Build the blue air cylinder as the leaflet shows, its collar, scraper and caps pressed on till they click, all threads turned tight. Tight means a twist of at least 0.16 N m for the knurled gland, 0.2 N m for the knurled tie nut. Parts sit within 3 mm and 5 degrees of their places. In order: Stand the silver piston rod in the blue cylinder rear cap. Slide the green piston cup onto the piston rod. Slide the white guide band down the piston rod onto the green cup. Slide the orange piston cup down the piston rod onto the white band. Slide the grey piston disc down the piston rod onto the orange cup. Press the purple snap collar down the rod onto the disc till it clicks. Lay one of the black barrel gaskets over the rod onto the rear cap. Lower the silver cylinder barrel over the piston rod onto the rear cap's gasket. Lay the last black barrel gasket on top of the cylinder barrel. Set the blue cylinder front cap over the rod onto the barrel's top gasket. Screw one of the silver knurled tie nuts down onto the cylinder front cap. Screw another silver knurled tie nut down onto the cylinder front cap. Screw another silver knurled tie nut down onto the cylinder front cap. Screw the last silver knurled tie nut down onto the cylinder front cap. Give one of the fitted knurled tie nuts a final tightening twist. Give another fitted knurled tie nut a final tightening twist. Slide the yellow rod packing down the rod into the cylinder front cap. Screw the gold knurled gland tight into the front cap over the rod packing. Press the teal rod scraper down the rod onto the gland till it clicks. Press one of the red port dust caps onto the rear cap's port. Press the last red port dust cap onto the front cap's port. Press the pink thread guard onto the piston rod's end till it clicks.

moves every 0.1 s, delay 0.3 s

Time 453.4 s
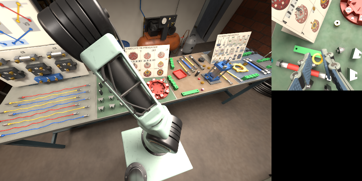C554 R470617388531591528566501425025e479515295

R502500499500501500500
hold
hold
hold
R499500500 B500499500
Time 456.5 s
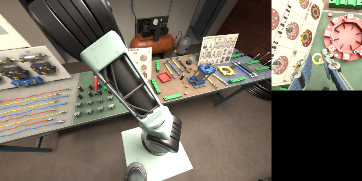C554 R473616384534591526561500421025e480514293

B500463501
B500462501
B500462500
B500462500
B500461500
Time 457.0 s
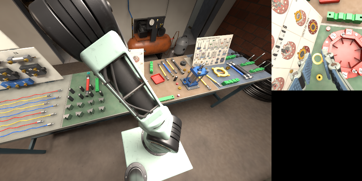C554 R473616384534591526561500421025e480514293

B500460500
B501459500
B501459500
B500460500
B500459501
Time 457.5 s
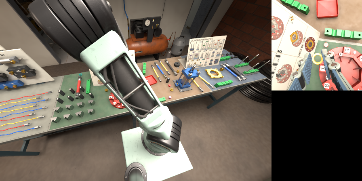C554 R473616384534591526561500421025e480514293

B500459501
B500459500
B500459500
B500458500
B500459500
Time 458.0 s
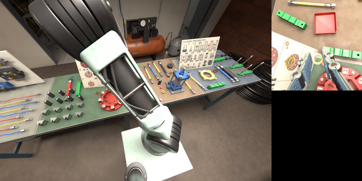C554 R473616384534591526561500421025e480514293

B500460500
B500460500
B500459500
B500459501
B500460501
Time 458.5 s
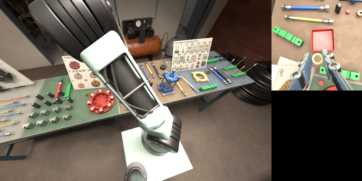C554 R473616384534591526561500421025e480514293

B500461500
B500462500
B500462500
B500462500
B500463500
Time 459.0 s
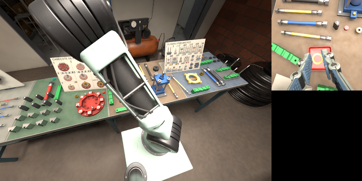C554 R473616384534591526561500421025e480514293

B500464500
B500465500
B500466500
B500466501
B500467501
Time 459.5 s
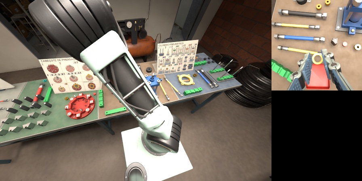C554 R473616384534591526561500421025e480514293

B500468500
B500470500
B500471500
B500472500
B500473500
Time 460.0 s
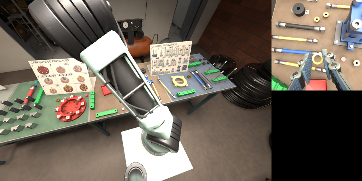C554 R473616384534591526561500421025e480514293

B500474500
B500476500
B500477500
B500479500
B500479500
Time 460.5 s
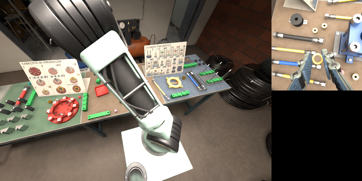C554 R473616384534591526561500421025e480514293

B500481500
B500483500
B500484500
B500486501
B500488501
